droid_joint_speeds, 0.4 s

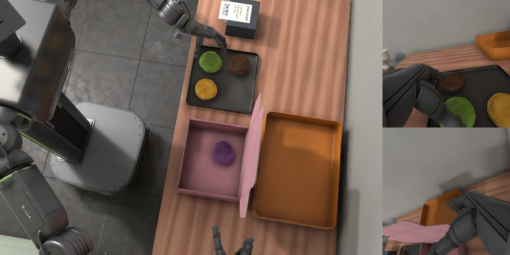R joints 72 46 -47 52 112 -70 39, 665 -293 347, -5 95 -32, 92 -8 -39, 81, tips 13 -10 103, 18 89 104, 3 90 105, -11 90 102, -24 88 86. L joints -6 61 -17 116 21 -37 82, 490 303 82, 32 -43 -85, -90 -41 -13, 81, tips 13 11 103, 17 -90 104, 3 -91 105, -11 -91 101, -23 -88 86. Torso joints 800. Base. Camera 564 -309 1284, -6 26 -96, 97 23 0

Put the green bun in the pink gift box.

[0.00, 0.00, 0.00, 0.00, 0.00, 0.00, 0.00, 0.00, 0.000, 0.000, 0.000, 0.000, 0.000, 0.000, 0.000, 0.000, 0.000, 0.000, 0.000, 0.000, 0.000, 0.000, 0.000, 0.03, -0.05, -0.04, -0.04, -0.03, 0.01, -0.02, 0.00, 0.000, 0.008, -0.005, 0.000, -0.009, -0.005, 0.000, -0.007, -0.005, 0.000, -0.007, -0.005, 0.000, -0.006, -0.005, 0.000, 0.000, 0.000, 0.000]
